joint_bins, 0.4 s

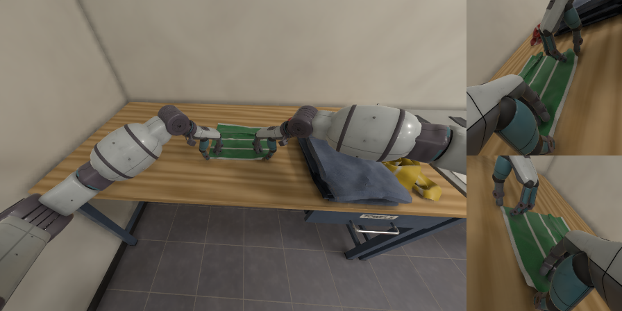R joints 114 46 -97 102 73 -42 15, 769 -85 821, 2 2 -100, 69 73 3, 31, tips 21 30 153, 30 82 154, 6 79 154. L joints 74 44 -43 107 60 -69 2, 743 148 822, 2 -2 -100, -73 69 -2, 29, tips 21 -30 154, 29 -79 154, 6 -80 154. Torso joints 374. Base. Head 5 45. Camera 234 7 1326, 71 6 -71, 9 -100 0

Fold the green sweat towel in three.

128 126 128 126 128 128 128 39 128 131 128 128 124 128 128 123 128 129 126 127 126 127 127 128 29 128 125 127 128 132 128 128 133 128 128 128 128 128 128 128
